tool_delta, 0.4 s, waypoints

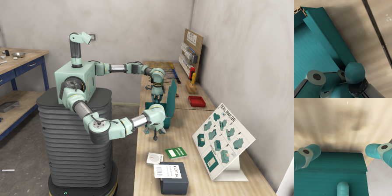R 83 649 979, 3 78 62, -88 -28 39, 69, tips 0 -42 146, 37 21 147, -37 21 147. L 111 658 1322, 2 100 -1, 0 1 100, 38, tips 0 -35 100, -17 8 121, 16 21 104. Base. Camera 721, 3 42 91, 100 -6 0

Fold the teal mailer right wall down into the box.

R450526536510507496501t500500500i501500500m500500500 L500501518500503501485t500533535i514493402m486478418 B500500500
